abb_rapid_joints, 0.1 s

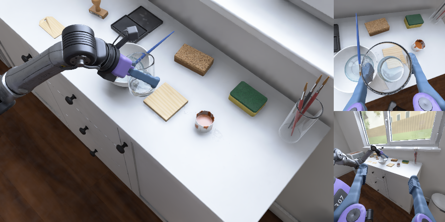R joints 34 32 -11 122 -76 65 -8, 426 -99 1117, 13 99 -7, 92 -15 -36, 100. L joints -4 50 33 116 -136 90 43, 438 580 936, 59 23 -77, 64 -72 27, 85. Torso joints 182. Camera 473 62 1638, 3 50 -87, 100 -3 2
T_ROB_R: MoveAbsJ [33.7,31.9,-10.9,121.5,-75.6,65.2,-7.8], vmax, fine, tool0;
T_ROB_R: g_MoveTo 100.0;
T_ROB_L: MoveAbsJ [-3.9,49.8,33.2,115.7,-135.9,90.0,42.7], vmax, fine, tool0;
T_ROB_L: g_MoveTo 84.7;
Set_torso [182.0];

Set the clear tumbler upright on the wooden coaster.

T_ROB_R: MoveAbsJ [33.6,31.9,-10.9,121.6,-75.5,65.2,-7.8], vmax, fine, tool0;
T_ROB_L: MoveAbsJ [-4.9,50.3,33.4,113.8,-132.4,85.4,33.9], vmax, fine, tool0;
T_ROB_L: g_MoveTo 75.0;
